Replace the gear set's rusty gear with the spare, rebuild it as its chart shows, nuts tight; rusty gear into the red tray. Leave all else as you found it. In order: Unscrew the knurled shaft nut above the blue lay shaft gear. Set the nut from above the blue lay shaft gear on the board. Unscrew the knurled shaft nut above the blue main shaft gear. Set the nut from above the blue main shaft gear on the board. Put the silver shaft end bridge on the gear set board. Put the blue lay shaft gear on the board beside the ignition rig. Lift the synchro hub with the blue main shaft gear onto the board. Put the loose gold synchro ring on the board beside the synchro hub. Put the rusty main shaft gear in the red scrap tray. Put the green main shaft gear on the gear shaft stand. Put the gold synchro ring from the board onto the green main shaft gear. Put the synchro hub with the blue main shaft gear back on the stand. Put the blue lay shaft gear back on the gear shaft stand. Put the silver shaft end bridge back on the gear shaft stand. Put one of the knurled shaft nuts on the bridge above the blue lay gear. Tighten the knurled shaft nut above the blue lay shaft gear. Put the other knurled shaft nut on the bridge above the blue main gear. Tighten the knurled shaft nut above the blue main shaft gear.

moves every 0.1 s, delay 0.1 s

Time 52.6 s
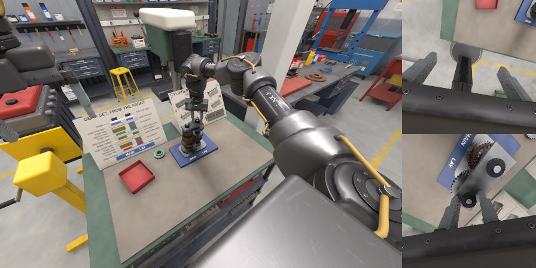C543 R496625408500600500401500511034e535543363 L432545303500600500582500558110e430468231 E465543

hold
hold
hold
hold
R500500500500496500500
R500500500500475500500
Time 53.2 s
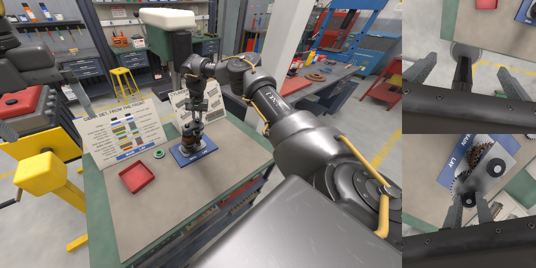C543 R496625409500600500401500511024e535543363 L432545303500600500582500558110e430468231 E465543

R500499500500452500500
R500499500500440500500e500487498
R500499500500437500500
R500499500500436500500
R500499500500436500500
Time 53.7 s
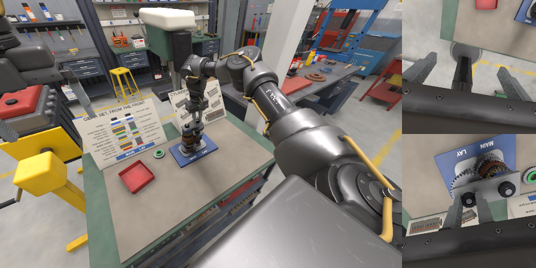C543 R496625409500600500421500439024e534539363 L432545303500600500582500558110e430468231 E465543

R499499499500436500500e499495499
R499499499500436500500e499500500
R499499499500436500500e499500500
R499499499500436500500e499500500
R499499499500437500500e499500500
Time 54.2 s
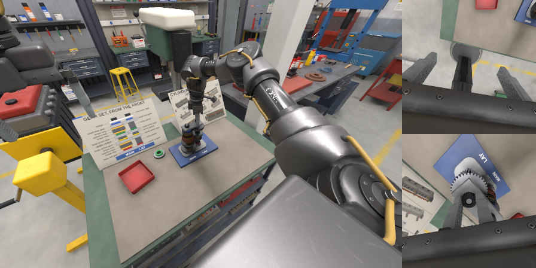C543 R496625408500600500522500402024e534537362 L432545303500600500582500558110e430468231 E465543

R499499499500436500500e500500500
R500499499500436500500e500500500
R500499499500435500500e500501500
R500499499500436500500e500501500
R500499499501436500500e500499500
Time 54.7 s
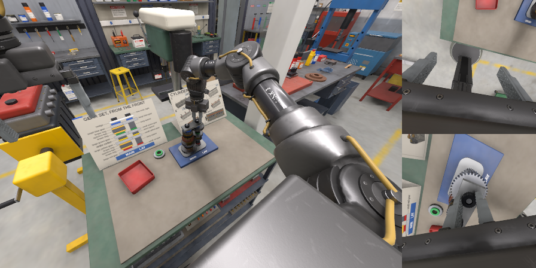C543 R496624409500600500597500477024e534537362 L432545303500600500582500558110e430468231 E465543

R500499499501437500500e500498500
R500499499500436500500e500500500
R500499499500437500500e500500500
R500499499500436500500e501500500
R500499499500436500500e501500500
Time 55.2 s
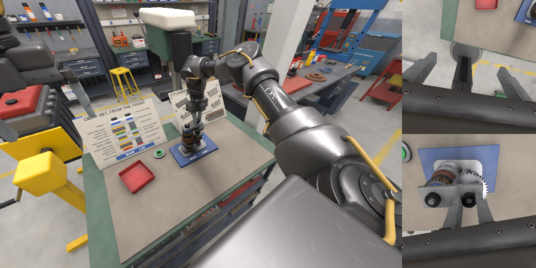C543 R496624409500600500563500577024e534537362 L432545303500600500582500558110e430468231 E465543

R500499499500436500500e501500500
R500499499500436500500e500500500
R500499499500437500500
R500499499500436500500
R500499499501440500510
